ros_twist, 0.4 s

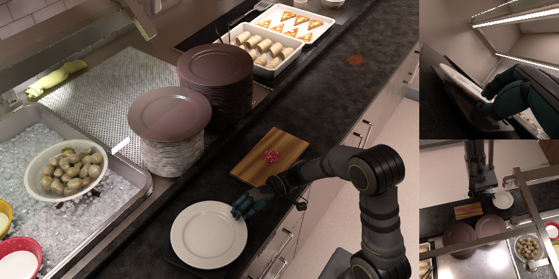R 410 63 933, 23 71 -67, 38 57 73, 12, tips 13 27 104, 17 50 104, 6 52 104. Camera 81 559 1821, 46 -54 -70, -78 -62 -4

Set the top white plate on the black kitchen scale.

twist: {linear: {x: -0.039, y: -0.077, z: 0.063}, angular: {x: -0.31, y: -0.09, z: 0.02}}
gripper: {position: 0.035}
thumb: {thumb_x: -0.003, thumb_y: -0.020, thumb_z: 0.001}
index: {index_x: 0.001, index_y: 0.025, index_z: 0.003}
middle: {middle_x: -0.003, middle_y: 0.022, middle_z: 0.003}
